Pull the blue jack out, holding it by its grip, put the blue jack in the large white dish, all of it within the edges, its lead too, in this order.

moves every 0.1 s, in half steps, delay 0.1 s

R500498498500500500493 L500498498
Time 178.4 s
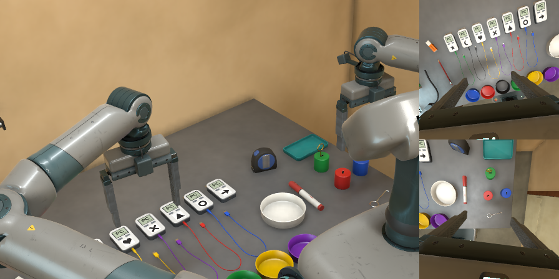C534 R588719559500600500590500544128e662662518 L455710488500600500590500544128e411652416

R487502496
R466508492500498500479
R435518487500496500500
R406526481500494500465
R385530479
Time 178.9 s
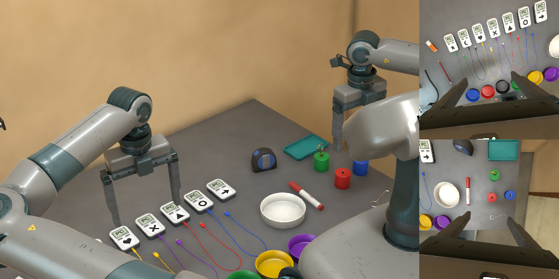C534 R581721558500600500589500545094e658663520 L455710488500600500590500544128e411652416

R376534476500496500485
R374534477502496500500
R374534477502494500486
R374532477e386512523
R374532477500494502486e385514517
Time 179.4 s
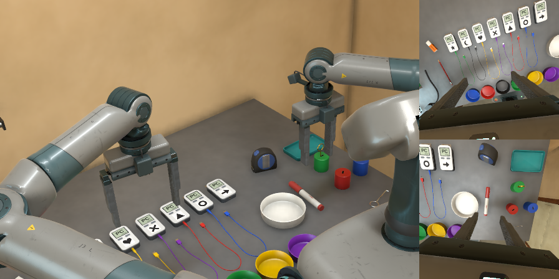C534 R555729554501600500587499549064e638666527 L455710488500600500590500544128e411652416

R374530477e383510514
R374530477500494502486e381518506 Le501506504
R374530477
R372528477500494502488
R374532477
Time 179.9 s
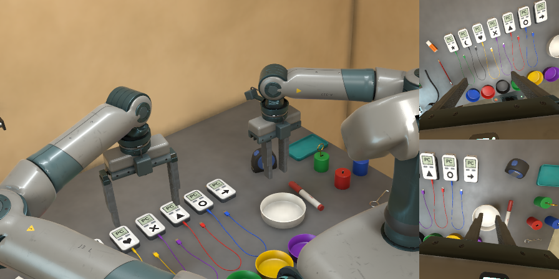C534 R528735550500600499586500552024e613669529 L454710488500600500590500544128e411653416

R376534476502494502500
R379538478
R381544478502496502500
R391550480500496502500
R408552483500494502500
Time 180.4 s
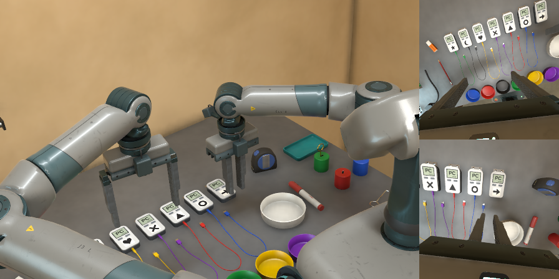C534 R501744546500600499584500555024e586673526 L454710488500600500590500544128e411653416

R429546488502494502500
R448538491
R468524493502496502500
R485512496
hold
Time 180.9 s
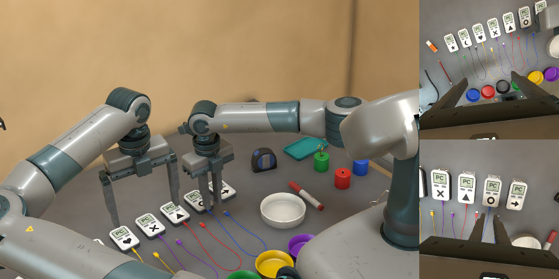C534 R487753543500600500582500558024e569678519 L454710488500600500590500544128e411653416

hold
hold
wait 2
R504496499
R506496499
hold
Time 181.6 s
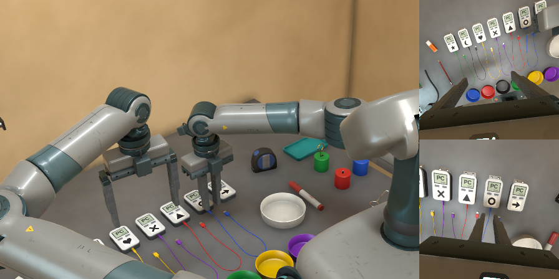C534 R487753543500600500582500558024e569679519 L454710488500600500590500544128e411653416

R504496497
hold
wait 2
R502520502500500500497
R499540506500500500496
R497552509
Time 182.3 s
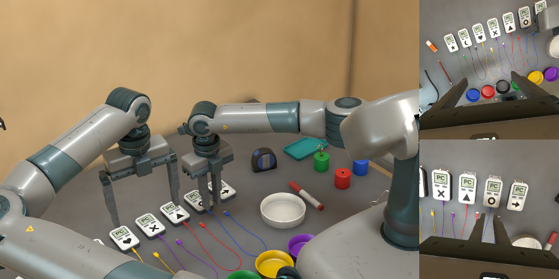C534 R487753543500600500582500558023e569679519 L454710488500600500590500544128e411653416

R495544509500500500495
R497528507
R500514502
R502504502
R502500500
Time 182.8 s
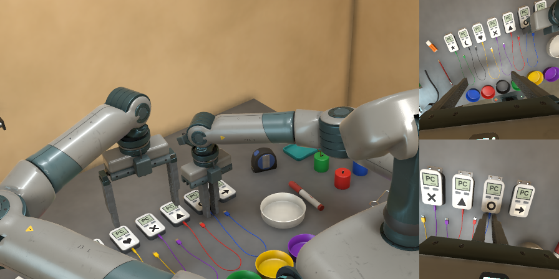C534 R486762545500600500582500558015e566683517 L454710488500600500590500544128e411653416

R502498500500500500485
hold
hold
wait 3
R505498495
R509498490
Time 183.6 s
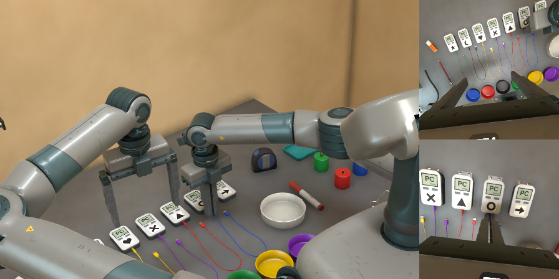C534 R486762545500600500582500558005e566684517 L454710488500600500590500544128e411653416

R513498484
R517498479
R518498475
R518494477
R515478483500500500500
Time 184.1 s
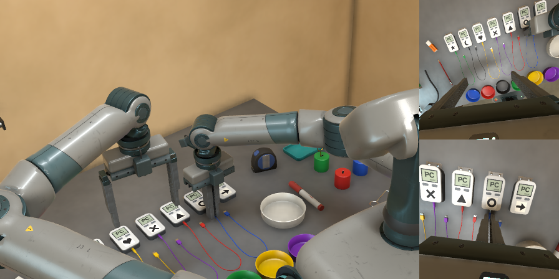C534 R488762543500600500582500558005e569684518 L454710488500600500590500544128e411653416

R512464488
R507464491
hold
R504492497 L504498497
hold
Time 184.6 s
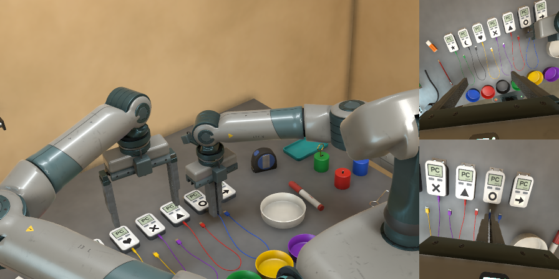C534 R489757540500600500582500558005e572681520 L454710488500600500590500544128e411653416

hold
R512458500500530500500
R520416499500562500500
R529380501500588502500
R532376497500594500500
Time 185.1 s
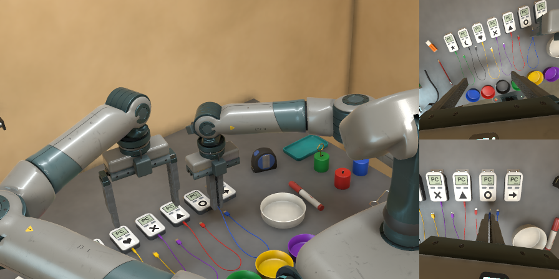C534 R491749540500600500592500539005e574678521 L454710488500600500590500544128e411653416

R532376499498594500500
R530376499498594500500 L502498500
R528376499498594500500
R530376499500594498500
R530376499500594498500
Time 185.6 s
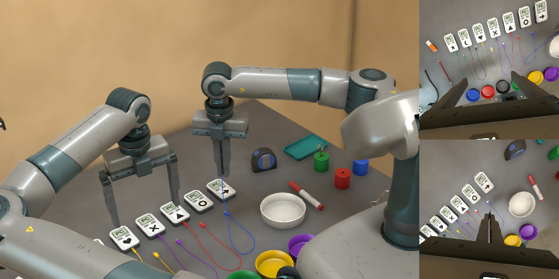C534 R497723540499600500596501471005e581664524 L454710488500600500590500545128e410653416

R530376499500596500500
R530376499500596500500
R530376499500596500500e514408487
R530376499500594500500e511404484
R530374499500594500500e512394478
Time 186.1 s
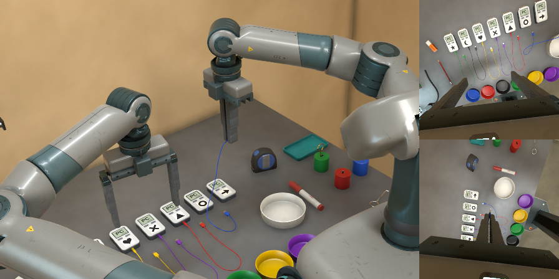C534 R503697540500600500554500416005e585649524 L454710488500600500590500544128e411653416

R530376499500594500500e512400474
R531376501500594500500e509400468
R530376499500594500500e506400463
R530378499500594500500e504410461
R534390496500596500500e506424464
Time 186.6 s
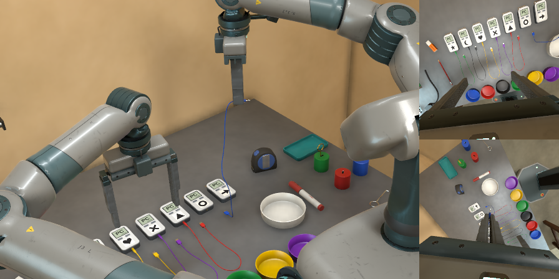C534 R509671541500600500487500401005e588626518 L454710488500600500590500544128e411653416

R538408496500596500500e511438470
R542426495500594500500e519438468
R542438497500594500500e521444470
R542454495500594500500
R542466495500592500500
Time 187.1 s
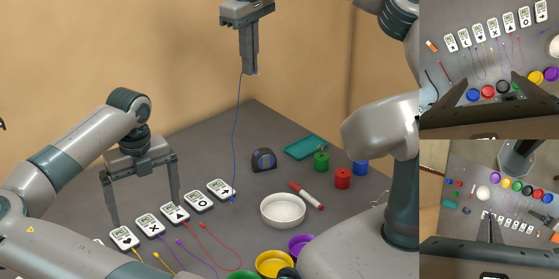C534 R516653540500600500426500433005e593610511 L454710488500600500590500544128e411653416

R542482495500584500500
R542490495500572500500
R542496495500556500500
R539498493500542500500
R541498493500524500500
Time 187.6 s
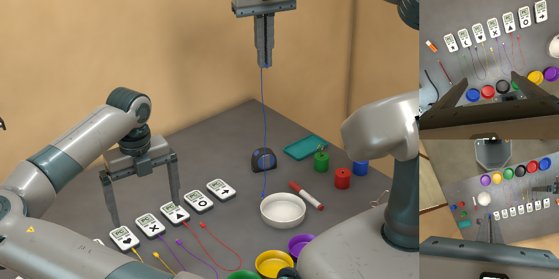C534 R525650539500600500402500482005e601605509 L454710488500600500590500544128e411653416

R539500493
R528498495
R516498497
hold
hold
